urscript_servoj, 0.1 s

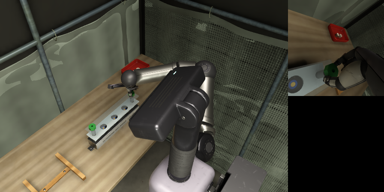R joints 146 55 36 111 -101 -84 102, 491 -295 128, 0 0 -100, 54 -84 -1, 15, tips 13 20 104, 12 58 105, 5 37 55, -8 34 49. Torso joints 714. Base. Camera -101 347 977, 44 -55 -71, -79 -62 -1
servoj([2.5416, 0.9668, 0.6337, 1.9366, -1.7684, -1.4581, 1.7843])
rq_move(208)
set_thumb([0.013, 0.020, 0.104])
set_index([0.012, 0.058, 0.105])
set_middle([0.005, 0.037, 0.055])
set_ring([-0.008, 0.034, 0.049])
set_torso([0.714])
set_base([0.000, 0.000, 0.0000])

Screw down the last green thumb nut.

servoj([2.4162, 0.7449, 0.6537, 1.7056, -1.5169, -1.6760, 2.2476])
rq_move(251)
set_thumb([0.013, 0.025, 0.103])
set_index([0.013, 0.050, 0.103])
set_middle([0.005, 0.037, 0.054])
set_ring([-0.008, 0.035, 0.047])
set_base([0.000, 0.000, 0.0001])
